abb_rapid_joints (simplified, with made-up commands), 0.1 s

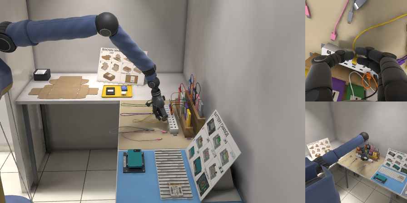R joints 23 105 -76 82 -34 6 48, 288 -1082 52, 4 -23 -97, 84 53 -9, 2, tips 0 -16 160, 15 6 159, -15 12 160. Torso joints 845. Base. Camera -1538 -1182 1012, 91 8 -42, 10 -99 3
MoveAbsJ [22.8,104.8,-75.6,82.4,-34.1,6.2,47.7], v10, fine, tool0;
g_MoveTo 2.2;
Set_thumb [0.0,-15.7,159.8];
Set_index [15.2,5.7,159.2];
Set_middle [-15.2,12.4,160.1];
Set_torso [845.2];
Set_base [0.0,0.0,0.0];

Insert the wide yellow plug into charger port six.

MoveAbsJ [12.4,106.8,-70.7,86.6,-28.4,-0.3,39.1], v500, fine, tool0;
g_MoveTo 0.0;
Set_thumb [0.0,-7.2,154.7];
Set_index [15.2,2.2,157.2];
Set_middle [-15.2,4.5,157.2];
